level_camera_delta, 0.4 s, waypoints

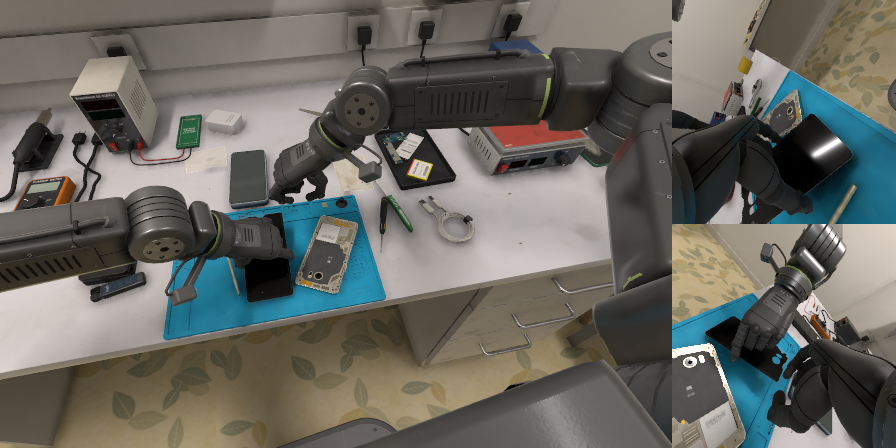R -59 401 358, -2 99 12, -98 0 -18, 9, tips 14 24 90, 15 55 91, 5 37 62, -9 34 55, -18 33 50. L -116 469 285, -5 96 28, -98 0 -19, 49, tips 12 3 104, 12 -79 105, 5 -37 55, -9 -34 49, -18 -34 44. Base. Head -17 52. Camera 497, 0 79 61, 100 0 0

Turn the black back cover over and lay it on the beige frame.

R493444482459530514499t500500500i500500500m500500500r500500500l500500499 L504459499514507495485t500490501i500509501m500500500r500500500l500500500 B500500500 E499500
